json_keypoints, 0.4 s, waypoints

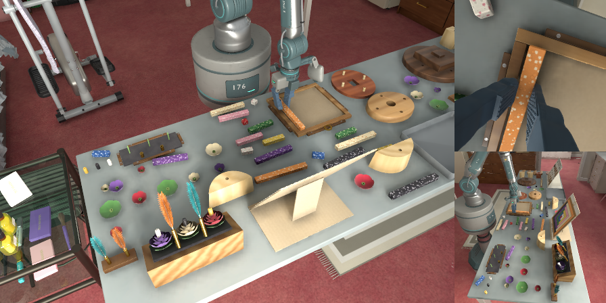R 362 101 27, -4 0 -100, -16 99 0, 18. Base. Camera 1297 -355 860, -67 15 -73, 27 96 -5
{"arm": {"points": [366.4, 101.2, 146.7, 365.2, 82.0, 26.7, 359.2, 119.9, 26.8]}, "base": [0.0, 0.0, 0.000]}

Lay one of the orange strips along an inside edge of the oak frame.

{"arm": {"points": [365.7, 100.2, 142.4, 368.1, 84.8, 22.3, 363.0, 116.7, 22.5]}}
